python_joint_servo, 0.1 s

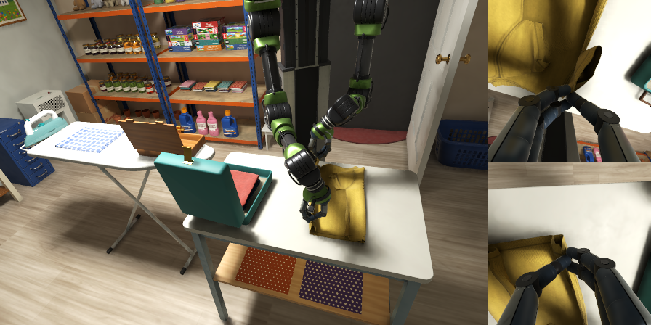R joints 0 28 69 28 -83 116, 649 -192 62, -7 -14 -99, -44 -89 16, 0, tips 0 -6 145, 12 3 148, -12 1 146. L joints -34 0 114 41 -90 127, 364 -74 121, -5 -10 -99, -12 -99 11, 0, tips 0 4 146, 12 -7 147, -12 -2 146. Torso joints 665. Base. Camera 1346 -419 846, -81 2 -58, 11 99 -12
right.servo_j([0.004, 0.483, 1.206, 0.483, -1.447, 2.024])
right.gripper.move(0.000)
right.move_thumb(0.000, -0.006, 0.145)
right.move_index(0.012, 0.003, 0.148)
right.move_middle(-0.012, 0.001, 0.146)
left.servo_j([-0.588, -0.007, 1.994, 0.719, -1.578, 2.209])
left.gripper.move(0.000)
left.move_thumb(0.000, 0.004, 0.146)
left.move_index(0.012, -0.007, 0.147)
left.move_middle(-0.012, -0.002, 0.146)
torso.move(0.665)
base.move(0.000, 0.000, 0.000)

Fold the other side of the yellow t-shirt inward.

right.servo_j([-0.023, 0.505, 1.174, 0.461, -1.432, 2.044])
right.move_thumb(0.000, 0.005, 0.139)
right.move_index(0.012, -0.010, 0.142)
right.move_middle(-0.012, -0.007, 0.142)
left.servo_j([-0.496, -0.019, 2.009, 0.762, -1.618, 2.175])
left.move_thumb(0.000, -0.011, 0.139)
left.move_index(0.012, 0.005, 0.142)
left.move_middle(-0.012, 0.008, 0.142)
